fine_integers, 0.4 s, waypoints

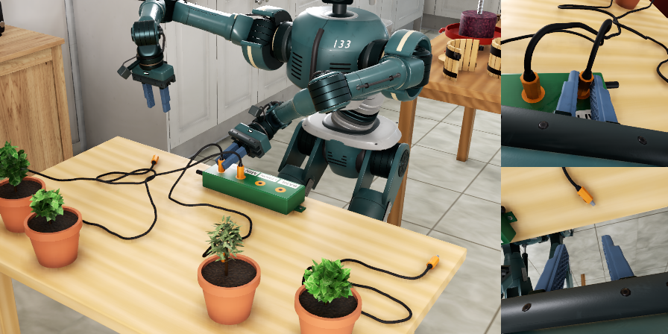R 386 -341 932, -17 -1 -98, 0 -100 1, 44. L 396 -118 828, 88 -25 -40, -27 -96 0, 16. Base. Camera 1691 837 1613, -74 -50 -44, -56 83 1
38587,-34110,93230,31221,37,-2746,4406,39576,-11756,82810,24826,-3438,16278,1607,0,0,0

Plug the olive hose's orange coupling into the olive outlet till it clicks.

38570,-34068,93213,31219,38,-2745,4406,39479,-11792,82910,24833,-3430,16287,3207,-4,-3,2
